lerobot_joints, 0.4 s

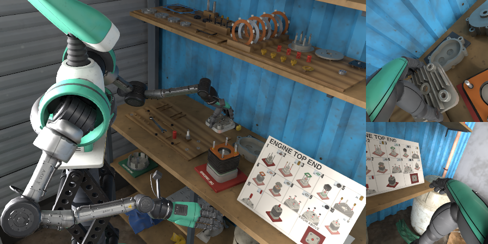R joints -42 36 9 129 -3 -25 67, 384 -292 165, 51 29 -81, 84 -38 39, 96, tips 15 -21 118, 21 115 119, 4 116 120, -12 116 116, -28 111 97. L joints 34 25 -29 94 7 -90 50, 561 226 212, -1 2 -100, -90 -44 0, 96, tips 14 9 124, 21 -106 123, 4 -105 125, -12 -105 122, -28 -102 104. Torso joints 446. Base. Camera 184 -1098 1038, 13 84 -52, 99 -12 5
{"right_j1.pos": -41.5, "right_j2.pos": 35.7, "right_j3.pos": 8.9, "right_j4.pos": 129.1, "right_j5.pos": -2.7, "right_j6.pos": -25.3, "right_j7.pos": 67.3, "right_grip.pos": 100, "right_thumb_x.pos": 15.5, "right_thumb_y.pos": -20.7, "right_thumb_z.pos": 118.1, "right_index_x.pos": 21.4, "right_index_y.pos": 115.3, "right_index_z.pos": 118.7, "right_middle_x.pos": 3.7, "right_middle_y.pos": 115.7, "right_middle_z.pos": 120.1, "right_ring_x.pos": -12.2, "right_ring_y.pos": 115.6, "right_ring_z.pos": 116.5, "right_little_x.pos": -27.7, "right_little_y.pos": 111.4, "right_little_z.pos": 97.2, "left_j1.pos": 33.5, "left_j2.pos": 25.1, "left_j3.pos": -29.2, "left_j4.pos": 94.2, "left_j5.pos": 7.5, "left_j6.pos": -89.5, "left_j7.pos": 50.2, "left_grip.pos": 100, "left_thumb_x.pos": 14.2, "left_thumb_y.pos": 9.0, "left_thumb_z.pos": 123.5, "left_index_x.pos": 21.1, "left_index_y.pos": -106.0, "left_index_z.pos": 123.5, "left_middle_x.pos": 3.9, "left_middle_y.pos": -105.2, "left_middle_z.pos": 124.9, "left_ring_x.pos": -12.4, "left_ring_y.pos": -104.8, "left_ring_z.pos": 121.9, "left_little_x.pos": -28.0, "left_little_y.pos": -101.6, "left_little_z.pos": 103.8, "t1.pos": 445.5, "forward.pos": 0.0, "left.pos": 0.0, "turn_left.pos": 0.0}

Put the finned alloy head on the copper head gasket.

{"right_j1.pos": -41.6, "right_j2.pos": 35.6, "right_j3.pos": 8.9, "right_j4.pos": 129.1, "right_j5.pos": -2.7, "right_j6.pos": -25.2, "right_j7.pos": 67.3, "right_grip.pos": 100, "right_thumb_x.pos": 15.5, "right_thumb_y.pos": -20.9, "right_thumb_z.pos": 118.0, "right_index_x.pos": 21.4, "right_index_y.pos": 115.4, "right_index_z.pos": 118.7, "right_middle_x.pos": 3.8, "right_middle_y.pos": 115.9, "right_middle_z.pos": 119.6, "right_ring_x.pos": -12.1, "right_ring_y.pos": 115.4, "right_ring_z.pos": 116.9, "right_little_x.pos": -27.9, "right_little_y.pos": 113.3, "right_little_z.pos": 96.4, "left_j1.pos": 38.7, "left_j2.pos": 17.2, "left_j3.pos": -33.9, "left_j4.pos": 94.6, "left_j5.pos": 5.2, "left_j6.pos": -96.9, "left_j7.pos": 50.8, "left_grip.pos": 88, "left_thumb_x.pos": 14.6, "left_thumb_y.pos": -28.0, "left_thumb_z.pos": 125.5, "left_index_x.pos": 19.5, "left_index_y.pos": -86.4, "left_index_z.pos": 127.4, "left_middle_x.pos": 5.0, "left_middle_y.pos": -94.6, "left_middle_z.pos": 125.5, "left_ring_x.pos": -12.1, "left_ring_y.pos": -98.7, "left_ring_z.pos": 122.8, "left_little_x.pos": -27.9, "left_little_y.pos": -101.9, "left_little_z.pos": 103.8, "t1.pos": 445.6, "forward.pos": 0.0, "left.pos": 0.0, "turn_left.pos": 0.0}
